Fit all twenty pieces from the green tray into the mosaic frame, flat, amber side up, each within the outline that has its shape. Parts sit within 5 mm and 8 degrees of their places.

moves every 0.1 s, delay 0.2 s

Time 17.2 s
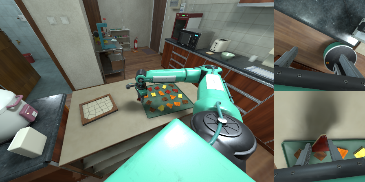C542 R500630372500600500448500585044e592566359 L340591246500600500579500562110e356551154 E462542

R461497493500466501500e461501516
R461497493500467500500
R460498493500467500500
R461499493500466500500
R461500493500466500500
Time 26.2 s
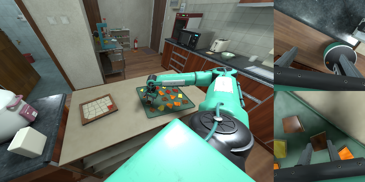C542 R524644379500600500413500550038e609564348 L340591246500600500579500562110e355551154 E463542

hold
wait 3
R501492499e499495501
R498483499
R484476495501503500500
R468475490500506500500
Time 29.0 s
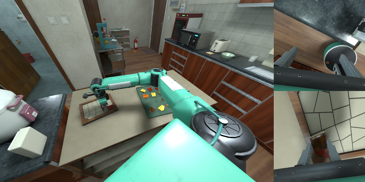C542 R438637357500600500454500589038e531576368 L340592245500600500579500562110e356551154 E462542

hold
hold
R502500500
hold
R502499500
hold
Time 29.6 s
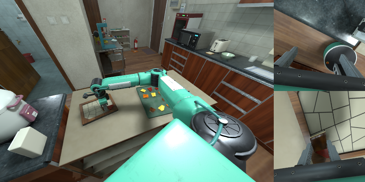C542 R439637357500600500454500589038e532576368 L340592245500600500579500562110e356551154 E463542

hold
R502501499
R502503499
R502504500500501500500
R502505500
R502505499
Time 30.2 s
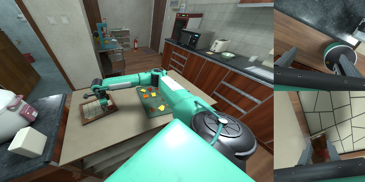C542 R439638357500600500454500589038e532577368 L340592245500600500579500562110e356551154 E463542

R502505499
R502504500
R502504500
hold
R502501499
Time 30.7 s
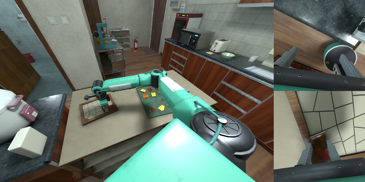C542 R439641357500600499454500589038e532578367 L340592245500600500579500562110e356551154 E463542

hold
hold
hold
R502500500500500500510
R502500500500500500508e497498500
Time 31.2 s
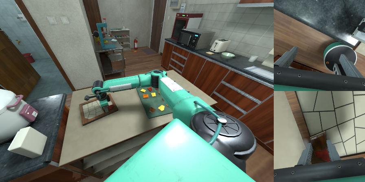C542 R439641357500600500454500589038e532578367 L340592245500600500579500562110e356551154 E463542

Re496497500
hold
R501499499
hold
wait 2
R502493500500500500513
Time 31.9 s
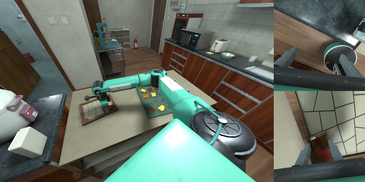C542 R439642357500600500454500589046e532578367 L340592245500600500579500562110e356551154 E463542

R505486502500498500500
R518482509500493500500
R532483516500488500500
R541487521500484500500
R544491522500483500500
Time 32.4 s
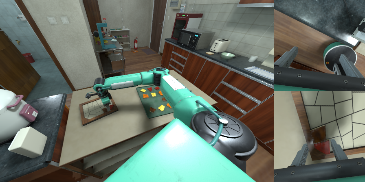C542 R446635360500600500446500584059e540574369 L340592245500600500579500562110e356551154 E463542

R545494522500483500500
R544495522500483499500
R544497522500483499500
R544497522500483500500
R544498522500482500500
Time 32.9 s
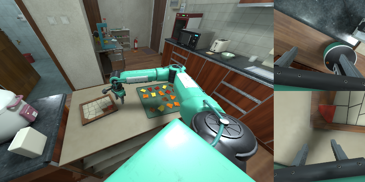C542 R469632373500600500422500563059e562570369 L340592245500600500579500562110e356551154 E462542

R544499522500482499500
R544500522500483499500
R544501522500483500500
R544502522500483500500
R544503522500483499500e529492488
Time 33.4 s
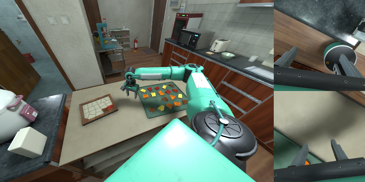C543 R492632385500600500406500535059e583567363 L340592245500600500579500562110e356551154 E463542

R543504521500483499500
R542505521500483500500
R537509518500486500500
R529511514500489500500
R517512507500493500500
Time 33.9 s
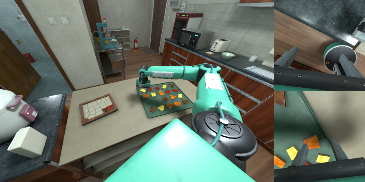C542 R514635396500600500400500505059e597564356 L340591246500600500579500562110e355551154 E463542

R506510502
hold
R500501499
hold
hold
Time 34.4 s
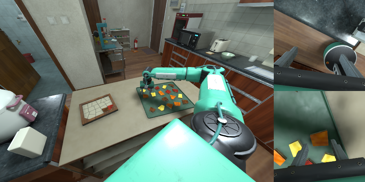C542 R518640398500600500400500499059e599565355 L340591246500600500579500562110e356551154 E463542

hold
hold
R499499499
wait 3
R500502499
R500505499
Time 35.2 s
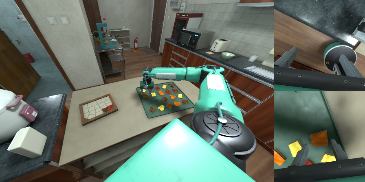C543 R518640398500600500400500499059e599565355 L340591246500600500579500562110e356551154 E463542

R500509499
R501510499
R501508499
R501504500
R500501500
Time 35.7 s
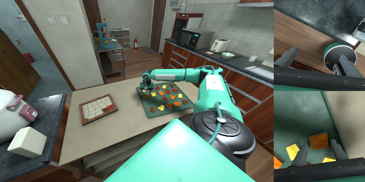C543 R518644398500600500400500499059e598566356 L340591246500600500579500562110e356551154 E463542

R500500499
hold
hold
R501499500500500500460
R501499500500500500460
R501499499501500500460
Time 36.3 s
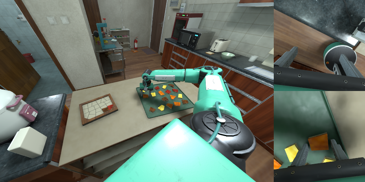C542 R517645398500600500400500499059e598566356 L340591246500600500579500562110e356551154 E463542

R500499499501500500490
R501499499500500500490
R501499499500500500490
hold
hold
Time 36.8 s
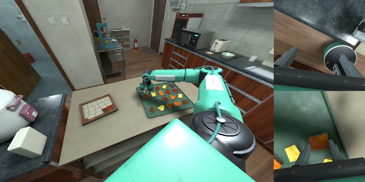C543 R518645398500600500400500499047e598566356 L340591246500600500579500562110e356551154 E463542

R500499500
hold
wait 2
R501492499
R499484498500502500500
R489478495500511500500
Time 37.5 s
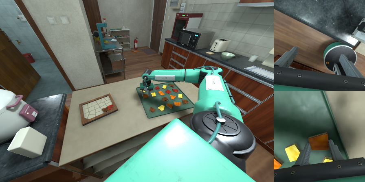C543 R517644398500600500400500499047e598566356 L340591246500600500579500562110e356551154 E463542

R478477491500521500500
R470480489500528500500
R467486488500531500500e476500513
R467490487500532500500e475499513
R467492487500533501500
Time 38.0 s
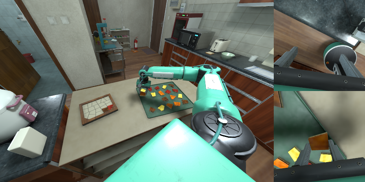C542 R508634395500600500405500532047e592565359 L340591246500600500579500562110e356551154 E463542

R466493487500533501500
R466494487500533501500
R466495487500533501500
R467496487500533500500
R467496487500534500500
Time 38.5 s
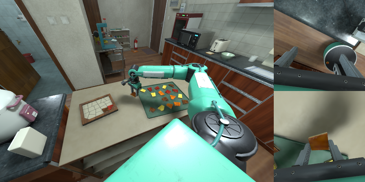C543 R489631388500600500440500580047e578567365 L340592245500600500579500562110e356551154 E463542

R467497488501533501500e469503508
R467498488501533501500e469503507
R467498487500533500500e467504506
R466499487500533500500e466504505
R466500488500533501500
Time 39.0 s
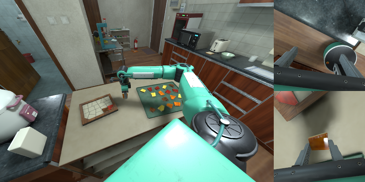C543 R471629381500600500498500600047e562569369 L340591245500600500579500562110e356551154 E463542

R467501488500533501500
R467502487500534501500
R467504487501533500500
R469506488500532500500
R473509489500528501500
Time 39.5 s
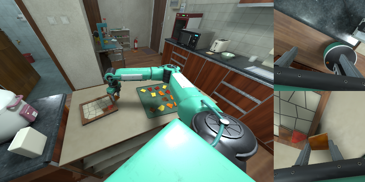C543 R453630375500600500556500583047e544572369 L340592245500600500579500562110e356551154 E463542

R479511491500522501500
R488511495500513500500
R496510499
R501506499
hold
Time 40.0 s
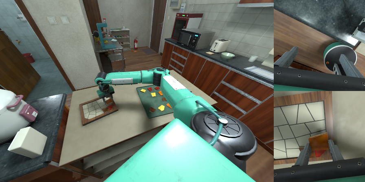C542 R441636370500600500584500555047e535576368 L340592245500600500579500562110e356551154 E463542

hold
hold
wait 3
R502499501
hold
hold
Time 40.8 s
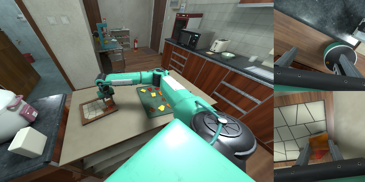C542 R441637370500600500583500555047e535577368 L340592245500600500579500562110e356551154 E463542

hold
R501501499
R501503499
R501504499
R501505499
R502505499
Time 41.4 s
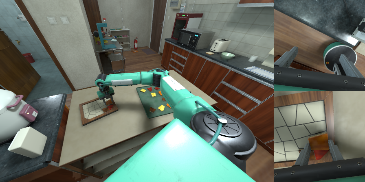C542 R441638370500600500583500555047e535577368 L340592245500600500579500562110e356551154 E463542

R503505498
R503504499
R502504500
hold
R502501500
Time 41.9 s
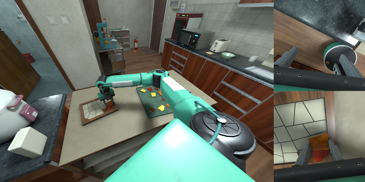C542 R442641370500600500584500555047e535579368 L340592245500600500579500562110e356551154 E463542

hold
hold
hold
R501500500500501500510
R501500500500501500507
hold
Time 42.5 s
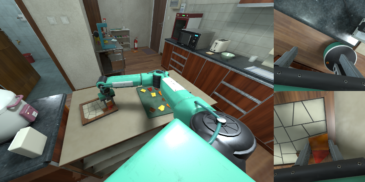C542 R442642370500600500584500555048e535579368 L340592245500600500579500562110e356551154 E463542

hold
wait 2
R503491500500498500500
R507485501500495500500
R521483506500486500500
R535485511500475500500
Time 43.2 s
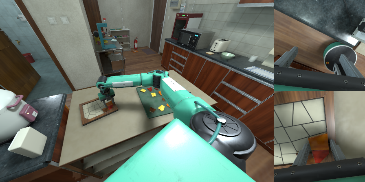C543 R442640370500600500583500556054e536577368 L340592245500600500579500562110e356551154 E462542

R544488514500468500500
R546492514500466500500e541487501
R546494515500465500500
R546494515500465500500
R546496514500466499500
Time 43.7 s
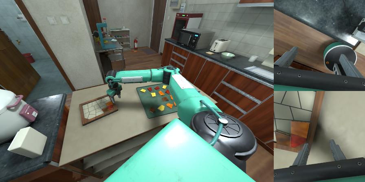C543 R462634377500600500545500589054e557571369 L340592245500600500579500562110e356551154 E462542

R546497514500466499500
R545497514499465500500
R546498515499465500500
R546498515500465499500
R546499514500465499500
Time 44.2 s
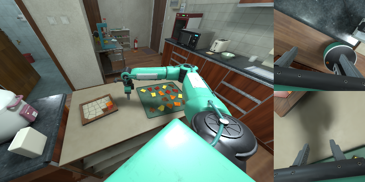C543 R486632385500600500482500598054e579567364 L340592245500600500579500562110e356551154 E463542

R545499514500465500500
R546499514500466500500
R546499514500466499500
R545500515500465499500
R545501515500465500500
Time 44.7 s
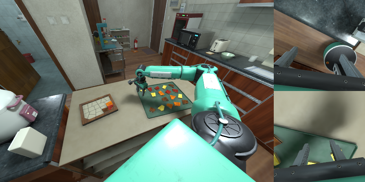C543 R510632393500600500427500568054e597564356 L340592245500600500579500562110e356551154 E463542

R545501514500465500500
R546501514500465499500
R545502514500466499500
R545504515500466499500
R544506514500466500500
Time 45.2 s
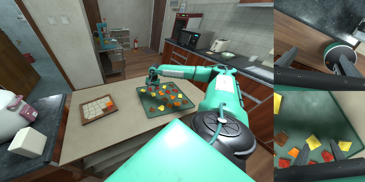C542 R534633401500600500401500510054e610561347 L340592246500600500579500562110e355551154 E462542

R539508512500470500500
R531509509500476499500
R518510505500486499500
R507510502500494500500
hold
